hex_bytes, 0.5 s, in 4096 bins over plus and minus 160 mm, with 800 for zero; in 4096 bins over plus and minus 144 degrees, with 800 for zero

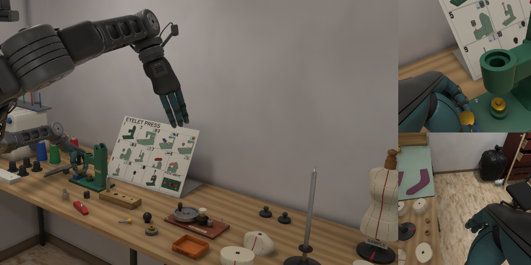R -50 258 1094, 22 88 42, 35 33 -88, 96, tips 15 -12 123, 21 106 124, 4 106 125, -13 107 122. L -516 739 1821, 16 95 -26, -61 -11 -79, 19, tips 17 -29 124, 23 -63 125, 5 -64 124, -10 -41 59. Base. Camera 784, 1 28 96, 100 -3 0

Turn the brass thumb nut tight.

8008008008008008000008008008008008008008008008008008008008037F880075A7BEA2DF4D7EE7FD8018008008008008008008007EE7E1800800800
